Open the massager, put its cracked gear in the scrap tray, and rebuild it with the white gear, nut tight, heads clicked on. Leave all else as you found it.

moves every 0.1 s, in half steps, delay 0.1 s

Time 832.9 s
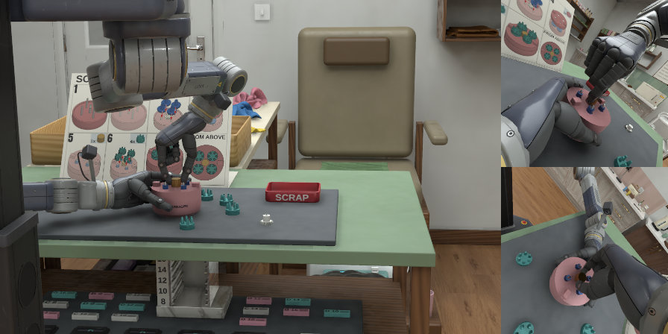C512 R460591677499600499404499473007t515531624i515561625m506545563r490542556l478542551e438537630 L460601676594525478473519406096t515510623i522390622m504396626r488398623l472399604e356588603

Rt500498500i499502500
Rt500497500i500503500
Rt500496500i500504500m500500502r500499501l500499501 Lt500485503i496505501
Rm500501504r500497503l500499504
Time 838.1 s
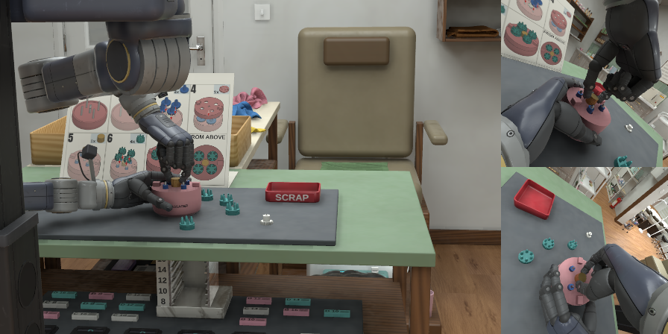C512 R460591677500600500591500459007t516531624i515562625m507544571r490540563l479539557e412535614 L460601676594525478473519406096t515510624i521389622m504395626r488398623l472399604e356588603

R498498499500400500500m500500497r500500497l501501498
R499498498502398499500m500500497r500500497l500500498e452504431
R499498498502404499500
R499498498502414499500m500500497r500501497l500500498
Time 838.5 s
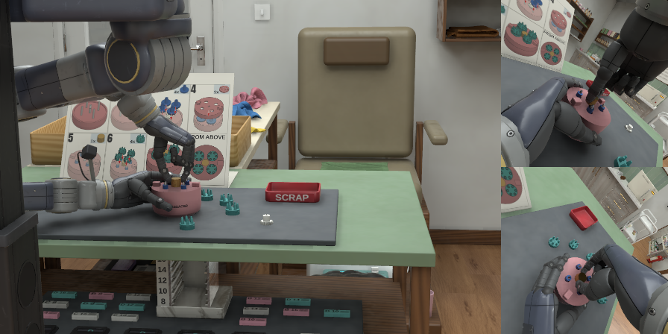C512 R460591677499600499596501530007t516531624i515562626m507544568r490540559l479540554e401537600 L460601676594525478473519406096t515510624i521389622m504395626r488398623l472399604e356588603

R499500498502420499500e483462484
R499500498500426500500m500500497l500501498e491466498
R499498498500430500500
R501498498502430499500m500501498r500501499e510492520
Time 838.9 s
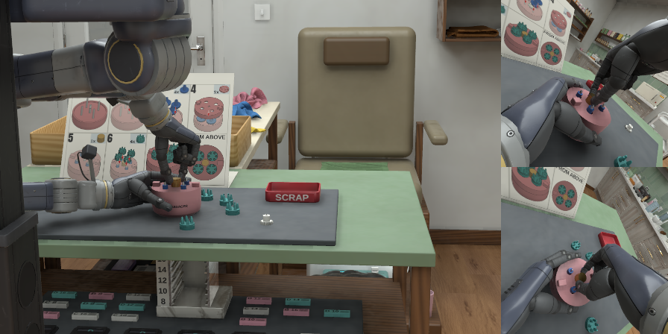C512 R460591677499600498563502578007t516531624i515562626m507545565r490541557l478541552e397531595 L460601676594525478473519406096t515510624i521389622m504395626r488398623l472399604e356588603

R501500498502428501500
R501500498500426500500
R501498498500418500500t499511497i502486495r499502499l500501499
R502498499501406502500e553522566
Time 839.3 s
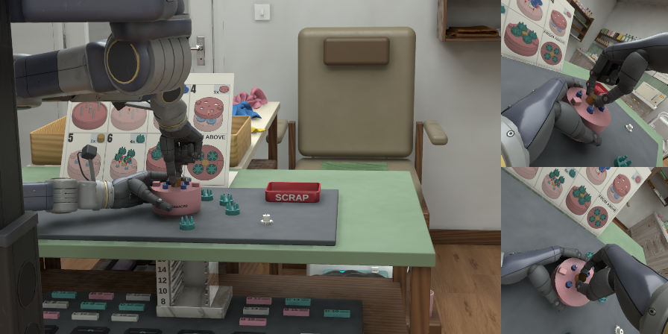C512 R460591677500600499513501599007t516531624i515562626m507545563r490542556l478541551e400532601 L460601676594525478473519406096t515510624i521389622m504395626r488398623l472399604e356588603

R502500499501398502500
R501500498501396502500e576516573
R501500498501396502500
R501500498501396502500e582512559
